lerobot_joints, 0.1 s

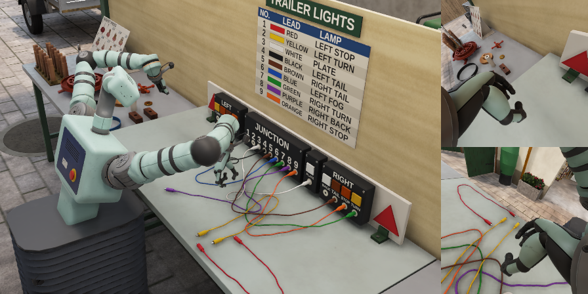R joints 142 83 -117 114 -125 147 -14, 442 -360 925, 23 -38 -90, -96 -24 -14, 22, tips 13 15 91, 14 64 92, 6 37 62. L joints 150 90 -112 115 -126 109 -76, 547 312 991, 33 -30 -90, -17 -95 26, 10, tips 14 -23 91, 15 -56 91, 5 -36 62. Torso joints 100. Base. Camera -385 -1573 1918, 47 73 -50, 84 -54 0
{"right_j1.pos": 141.5, "right_j2.pos": 83.3, "right_j3.pos": -117.1, "right_j4.pos": 114.4, "right_j5.pos": -125.3, "right_j6.pos": 146.7, "right_j7.pos": -13.8, "right_grip.pos": 28, "right_thumb_x.pos": 13.2, "right_thumb_y.pos": 15.1, "right_thumb_z.pos": 90.6, "right_index_x.pos": 13.7, "right_index_y.pos": 63.5, "right_index_z.pos": 91.5, "right_middle_x.pos": 5.6, "right_middle_y.pos": 36.8, "right_middle_z.pos": 61.8, "left_j1.pos": 150.3, "left_j2.pos": 90.5, "left_j3.pos": -112.0, "left_j4.pos": 115.5, "left_j5.pos": -125.6, "left_j6.pos": 109.1, "left_j7.pos": -76.4, "left_grip.pos": 13, "left_thumb_x.pos": 14.4, "left_thumb_y.pos": -23.1, "left_thumb_z.pos": 90.8, "left_index_x.pos": 14.7, "left_index_y.pos": -55.6, "left_index_z.pos": 91.4, "left_middle_x.pos": 5.4, "left_middle_y.pos": -36.3, "left_middle_z.pos": 62.0, "t1.pos": 100.1, "forward.pos": 0.0, "left.pos": 0.0, "turn_left.pos": 0.0}

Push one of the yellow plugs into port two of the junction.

{"right_j1.pos": 138.9, "right_j2.pos": 84.8, "right_j3.pos": -116.0, "right_j4.pos": 112.7, "right_j5.pos": -123.0, "right_j6.pos": 148.5, "right_j7.pos": -8.1, "right_grip.pos": 28, "right_thumb_x.pos": 13.1, "right_thumb_y.pos": 14.8, "right_thumb_z.pos": 90.6, "right_index_x.pos": 13.8, "right_index_y.pos": 62.8, "right_index_z.pos": 91.5, "right_middle_x.pos": 5.6, "right_middle_y.pos": 36.8, "right_middle_z.pos": 61.9, "left_j1.pos": 150.3, "left_j2.pos": 90.4, "left_j3.pos": -112.0, "left_j4.pos": 115.5, "left_j5.pos": -125.6, "left_j6.pos": 109.2, "left_j7.pos": -76.4, "left_grip.pos": 13, "left_thumb_x.pos": 14.8, "left_thumb_y.pos": -23.3, "left_thumb_z.pos": 90.0, "left_index_x.pos": 14.3, "left_index_y.pos": -55.3, "left_index_z.pos": 91.4, "left_middle_x.pos": 5.4, "left_middle_y.pos": -36.3, "left_middle_z.pos": 62.1, "t1.pos": 100.1, "forward.pos": -0.1, "left.pos": 0.0, "turn_left.pos": 0.0}
